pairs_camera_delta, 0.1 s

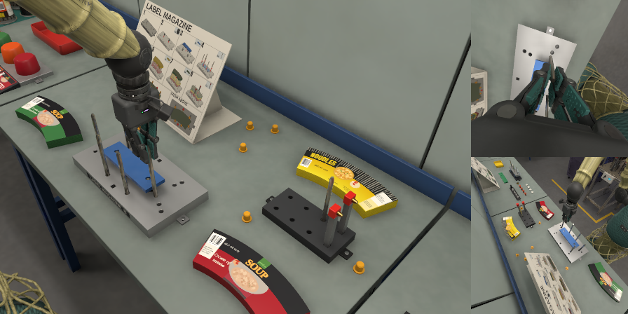R -199 -16 936, -1 76 65, -72 45 -53, 9. Base. Camera 784, 1 -76 -65

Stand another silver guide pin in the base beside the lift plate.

position x=+2 y=+2 z=+0 grip=-9 | base forward=+0 left=+0 turn_left=+0.0
